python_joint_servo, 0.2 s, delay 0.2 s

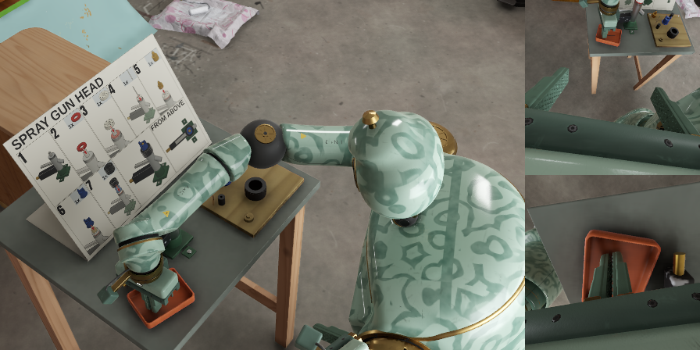R joints 117 -12 -106 54 -101 96 -41, 580 97 21, 0 1 -100, 97 -25 0, 4. L joints 78 80 31 142 -88 127 -4, 276 272 317, 61 -45 -65, -59 -80 -1, 110. Torso joints 157. Base. Camera 213 651 1125, 17 -64 -75, -96 -27 1
right.servo_j([2.034, -0.209, -1.854, 0.948, -1.766, 1.670, -0.711])
right.gripper.move(0.004)
left.servo_j([1.357, 1.390, 0.536, 2.473, -1.536, 2.216, -0.071])
left.gripper.move(0.110)
torso.move(0.157)
base.move(0.000, 0.000, 0.000)

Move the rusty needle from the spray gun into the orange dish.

right.servo_j([2.032, -0.203, -1.851, 0.958, -1.768, 1.660, -0.702])
right.gripper.move(0.018)
